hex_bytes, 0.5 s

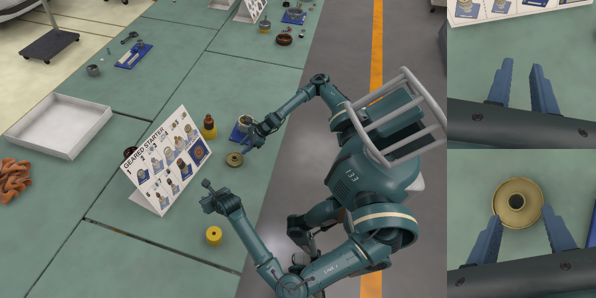R 93 1081 948, -59 80 -5, -9 0 100, 48. L -63 987 614, -38 71 59, 83 -1 55, 21. Base. Camera 1171, 0 75 66, 100 0 0

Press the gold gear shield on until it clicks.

7D679D9197FB81F7FC90B800800800800800800CE0800800800
